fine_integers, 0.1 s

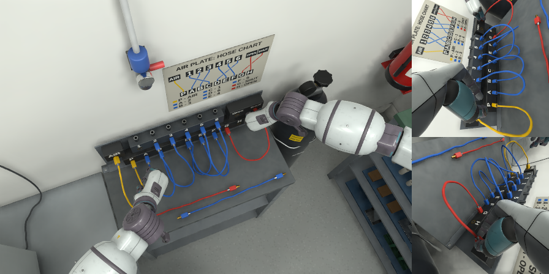R 820 -276 916, 58 -34 -74, 5 92 -39, 0, tips 19 45 153, 24 74 155, 9 56 78. L 703 203 956, 49 34 -80, -62 78 -5, 7, tips 22 -38 154, 24 -78 155, 9 -54 93. Base. Camera 347 153 2059, 36 -17 -92, -37 -93 2
81995,-27573,91557,-962,24716,-5200,0,1932,4492,15260,2371,7413,15471,891,5580,7845,70314,20348,95624,-8498,23710,2130,694,2180,-3849,15358,2355,-7772,15484,878,-5395,9250,0,0,0

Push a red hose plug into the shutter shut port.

81552,-27471,92012,-957,24709,-5221,0,2035,4431,15262,2472,7412,15472,890,5578,7856,70293,20323,95707,-8496,23699,2132,712,2162,-3805,15359,2370,-7689,15466,878,-5398,9264,3,-1,0
